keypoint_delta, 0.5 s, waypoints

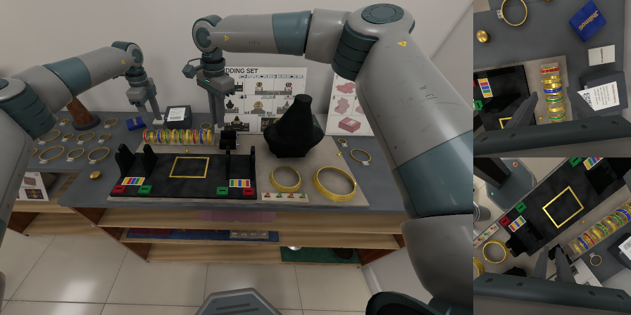R -65 359 518, 0 100 0, -67 0 74, 18. L -346 433 621, 0 100 -1, 3 1 100, 75. Base. Head -6 46. Camera 549, 0 72 69, 100 0 0

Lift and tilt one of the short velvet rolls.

R545553531487501492513501508 L500500500500500502500501502 B500500500
